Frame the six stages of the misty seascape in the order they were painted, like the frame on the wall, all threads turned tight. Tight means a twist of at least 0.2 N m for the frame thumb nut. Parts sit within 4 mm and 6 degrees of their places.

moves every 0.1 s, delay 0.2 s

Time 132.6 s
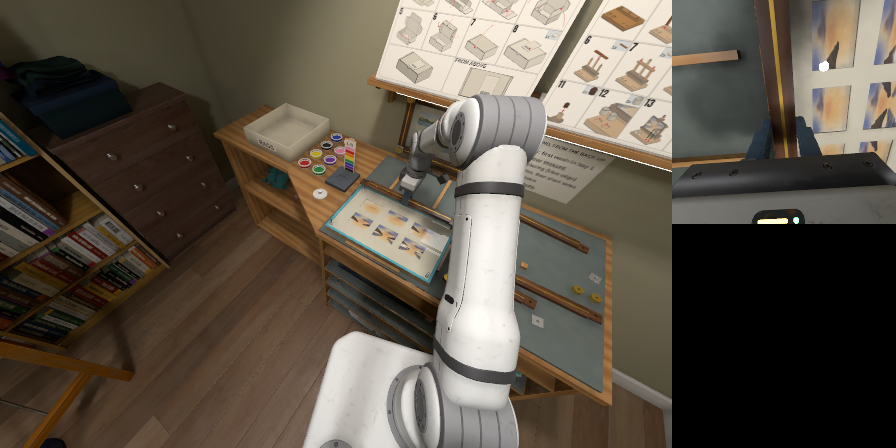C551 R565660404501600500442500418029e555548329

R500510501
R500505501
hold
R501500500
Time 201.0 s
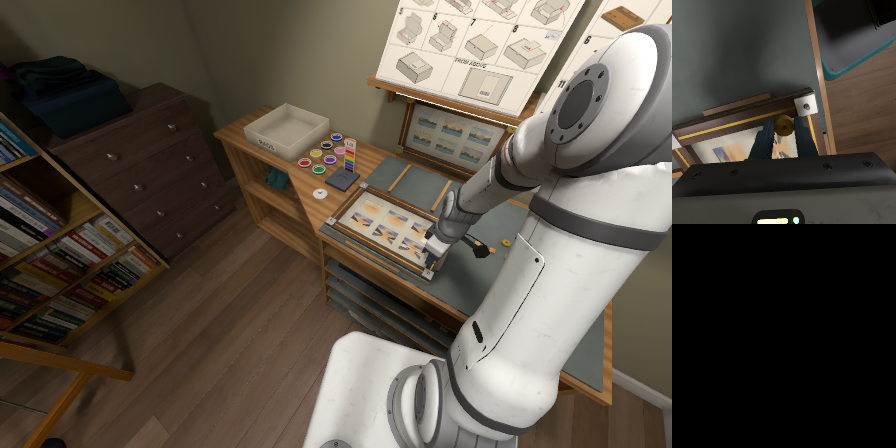C551 R569658344501600499434500425024e558522294

R453497525500450501500
R453497526500450501500
R454497526500451500500
R454498526501451500500
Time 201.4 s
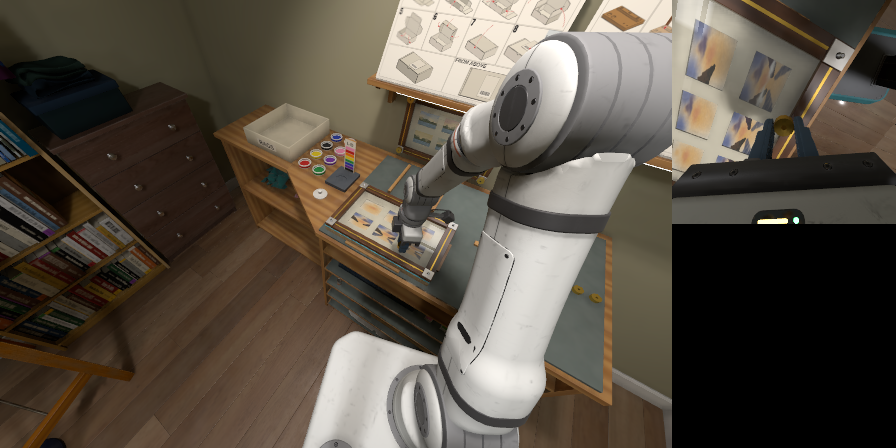C551 R548657355501600499503499400024e548524299

R453497526501450501500
R453497526500451501500
R454497526500451501500
R454497526500451501500
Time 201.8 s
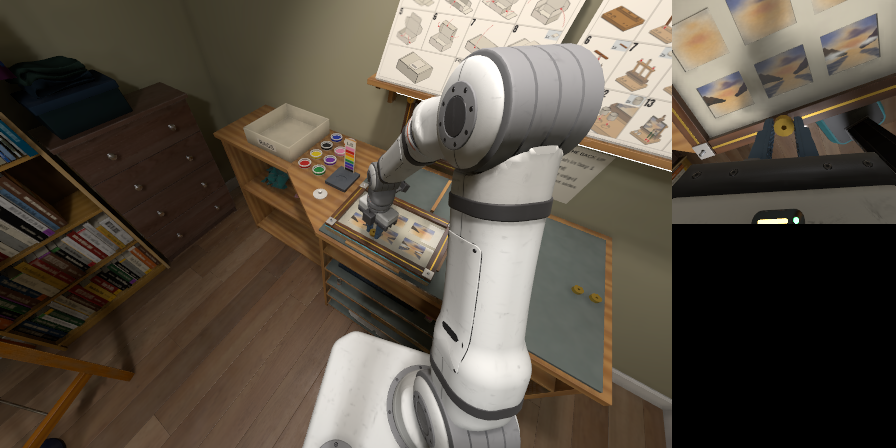C551 R528655367501600500570499429024e539527305

R453497526500453501500
R453498526500461500500
R457500524500471500500
R471507516500484501500
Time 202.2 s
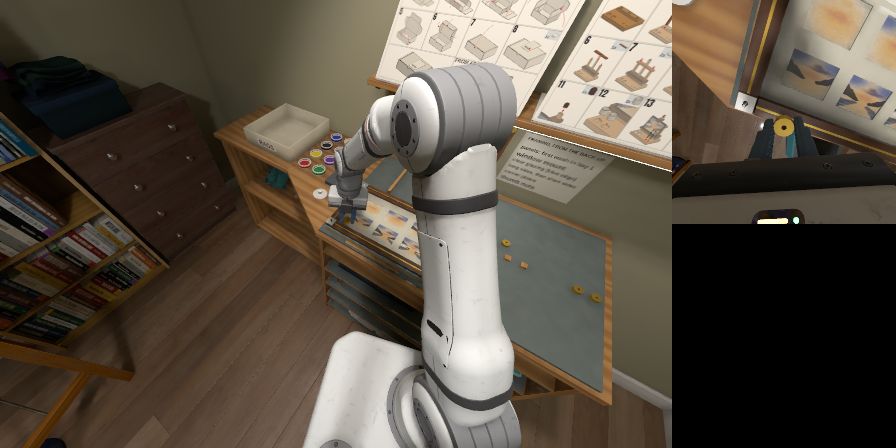C551 R508654378501600499600499492024e529533311

R487512507501495501500
R497509502
hold
hold
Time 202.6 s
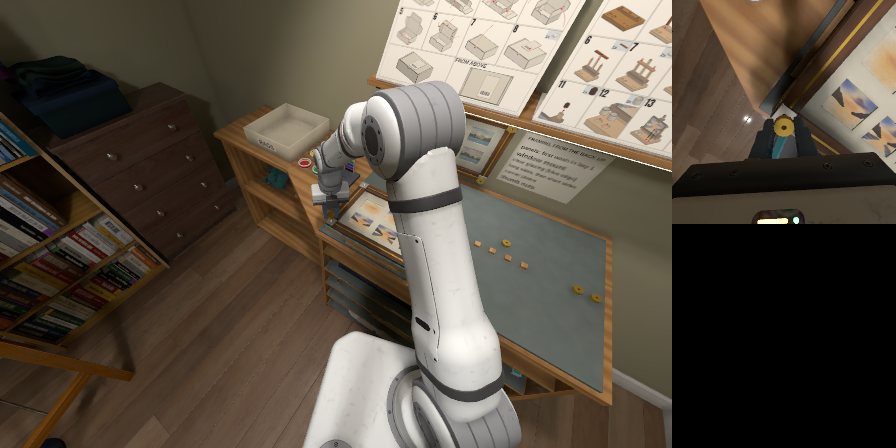C551 R497657384501600500599499513024e522539317

hold
R501502500
R501504501
R501505501
R500505500
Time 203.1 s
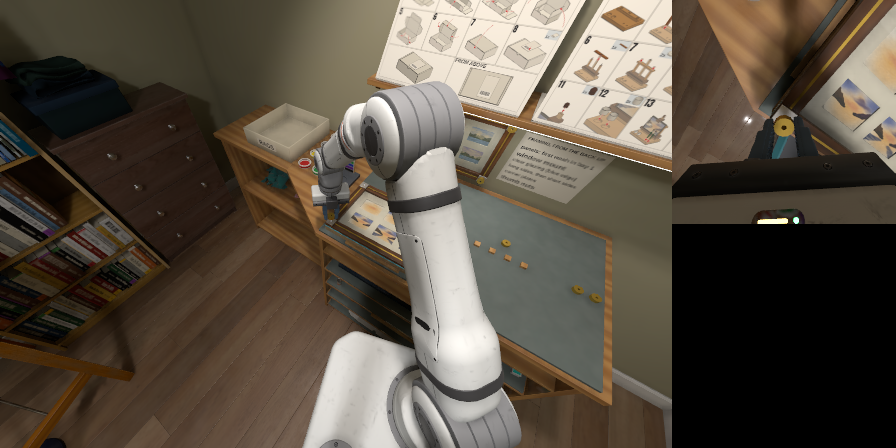C551 R497658384500600500599500513024e522540317

R500506499
R500507499
R500508499
hold
